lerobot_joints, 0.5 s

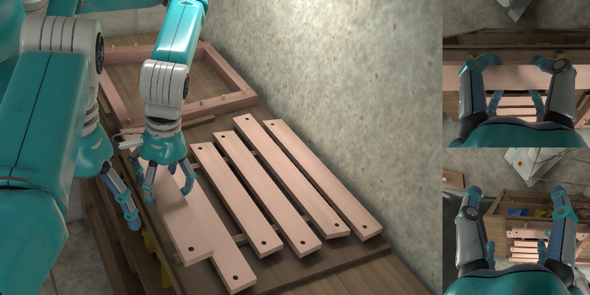R joints 92 21 -62 112 96 -100 20, 290 12 1061, 0 0 -100, 0 100 0, 126, tips 0 -73 123, 72 0 123, 0 72 123, -72 0 123. L joints 64 71 -78 137 75 -79 77, 304 259 899, 0 2 -100, -100 7 1, 70, tips 0 42 123, 42 0 123, 0 -42 123, -42 0 123. Torso joints 468. Base. Camera 543 -377 1508, -17 78 -60, 96 28 9
{"right_j1.pos": 92.1, "right_j2.pos": 21.1, "right_j3.pos": -61.6, "right_j4.pos": 111.9, "right_j5.pos": 96.4, "right_j6.pos": -99.6, "right_j7.pos": 19.5, "right_grip.pos": 100, "right_thumb_x.pos": 0.0, "right_thumb_y.pos": -72.6, "right_thumb_z.pos": 123.2, "right_index_x.pos": 72.4, "right_index_y.pos": 0.0, "right_index_z.pos": 123.3, "right_middle_x.pos": 0.0, "right_middle_y.pos": 72.4, "right_middle_z.pos": 123.3, "right_ring_x.pos": -72.4, "right_ring_y.pos": 0.0, "right_ring_z.pos": 123.3, "left_j1.pos": 64.3, "left_j2.pos": 70.5, "left_j3.pos": -77.6, "left_j4.pos": 136.7, "left_j5.pos": 75.2, "left_j6.pos": -78.9, "left_j7.pos": 77.1, "left_grip.pos": 55, "left_thumb_x.pos": 0.0, "left_thumb_y.pos": 41.6, "left_thumb_z.pos": 122.9, "left_index_x.pos": 41.8, "left_index_y.pos": 0.0, "left_index_z.pos": 123.1, "left_middle_x.pos": 0.0, "left_middle_y.pos": -41.6, "left_middle_z.pos": 123.0, "left_ring_x.pos": -41.7, "left_ring_y.pos": 0.0, "left_ring_z.pos": 122.9, "t1.pos": 468.2, "forward.pos": 0.0, "left.pos": 0.0, "turn_left.pos": 0.0}

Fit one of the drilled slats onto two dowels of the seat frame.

{"right_j1.pos": 92.1, "right_j2.pos": 21.1, "right_j3.pos": -61.6, "right_j4.pos": 111.9, "right_j5.pos": 96.4, "right_j6.pos": -99.6, "right_j7.pos": 19.5, "right_grip.pos": 100, "right_thumb_x.pos": 0.0, "right_thumb_y.pos": -72.5, "right_thumb_z.pos": 123.2, "right_index_x.pos": 72.3, "right_index_y.pos": 0.0, "right_index_z.pos": 123.3, "right_middle_x.pos": 0.0, "right_middle_y.pos": 72.3, "right_middle_z.pos": 123.3, "right_ring_x.pos": -72.3, "right_ring_y.pos": 0.0, "right_ring_z.pos": 123.3, "left_j1.pos": 65.7, "left_j2.pos": 71.3, "left_j3.pos": -76.4, "left_j4.pos": 137.5, "left_j5.pos": 77.6, "left_j6.pos": -79.8, "left_j7.pos": 77.1, "left_grip.pos": 44, "left_thumb_x.pos": 0.0, "left_thumb_y.pos": 20.1, "left_thumb_z.pos": 116.8, "left_index_x.pos": 9.2, "left_index_y.pos": -1.0, "left_index_z.pos": 112.3, "left_middle_x.pos": -1.0, "left_middle_y.pos": -7.6, "left_middle_z.pos": 111.0, "left_ring_x.pos": -7.7, "left_ring_y.pos": -1.0, "left_ring_z.pos": 111.4, "t1.pos": 468.1, "forward.pos": -0.1, "left.pos": 0.0, "turn_left.pos": 0.0}
